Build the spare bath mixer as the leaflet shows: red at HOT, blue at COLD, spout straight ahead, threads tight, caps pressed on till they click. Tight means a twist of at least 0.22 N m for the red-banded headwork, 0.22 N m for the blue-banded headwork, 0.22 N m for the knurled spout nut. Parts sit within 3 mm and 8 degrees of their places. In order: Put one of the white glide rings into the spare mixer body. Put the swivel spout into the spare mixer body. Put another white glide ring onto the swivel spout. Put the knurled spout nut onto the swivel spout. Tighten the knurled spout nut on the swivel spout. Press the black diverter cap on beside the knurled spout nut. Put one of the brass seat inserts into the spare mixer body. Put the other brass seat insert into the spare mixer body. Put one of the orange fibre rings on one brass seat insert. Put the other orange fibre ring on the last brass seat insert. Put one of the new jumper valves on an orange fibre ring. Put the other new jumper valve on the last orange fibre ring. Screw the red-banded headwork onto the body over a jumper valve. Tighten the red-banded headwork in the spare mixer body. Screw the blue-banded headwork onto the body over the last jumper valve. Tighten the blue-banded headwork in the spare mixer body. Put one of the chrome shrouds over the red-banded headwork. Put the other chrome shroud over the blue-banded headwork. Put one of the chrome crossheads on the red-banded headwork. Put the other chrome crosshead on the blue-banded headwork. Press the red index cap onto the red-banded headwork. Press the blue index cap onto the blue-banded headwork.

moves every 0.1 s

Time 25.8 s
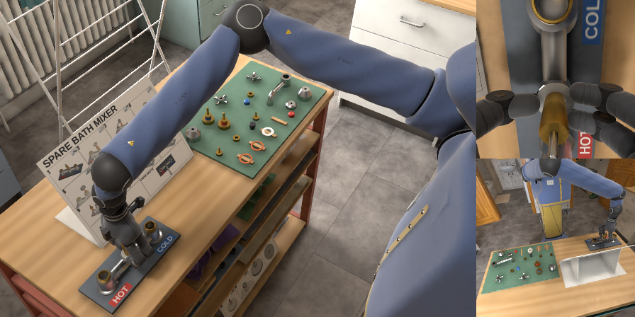C548 R427783426499600501578501437026t500473659i515522660m485522660e508653486

Rt500498500i500502500m500502500
Rt500496500i500504500m500504500
Rt500495500i500505500m500505500
Rt500495500i500509500m500510500
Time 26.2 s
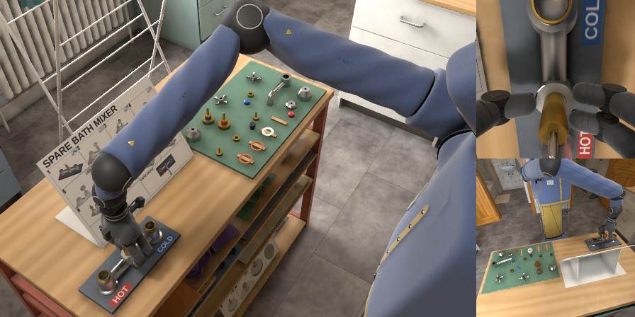C548 R427783426499600501578501437035t500469659i515526660m485526660e508653486

Rt500497500m500509500
R500498499t500499500i500504500m500505500
R500497499m500501500
R500495499m500499500
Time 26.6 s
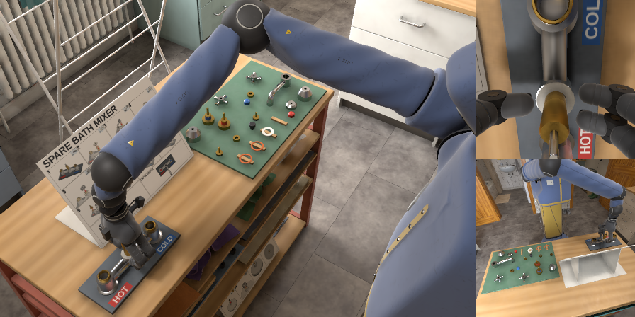C548 R427783426499600501578501437043t500467658i515532660m485532660e508653486

R502487502
R505479506
R514477520
R525481536499500500500
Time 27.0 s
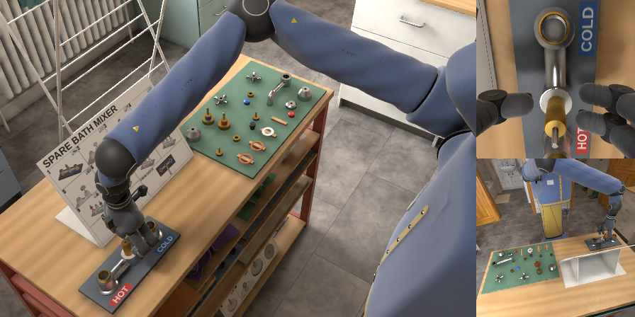C548 R430776431499600501578502437042t500467659i515532660m485532660e511648491

R532485550499499501500e529485552
R534488555498499501500e533487555
R535491554498499500500e535490554
R535492554498498500500e538493553
